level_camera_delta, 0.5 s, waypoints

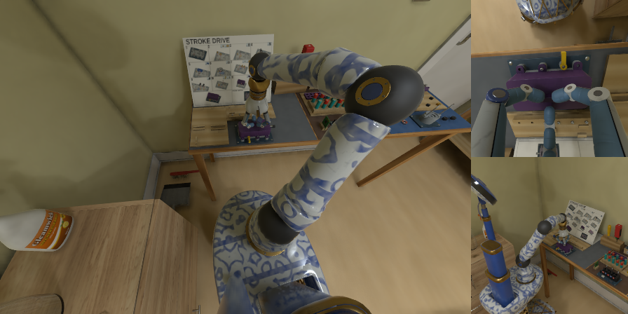R 84 506 494, 3 100 1, -88 2 47, 20, tips 0 -17 131, 14 5 130, -19 11 133. Base. Head -14 57. Camera 563, 0 84 54, 100 0 0

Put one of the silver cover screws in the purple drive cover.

R415481537487489497492t500504499i495500500m507495497 E499500
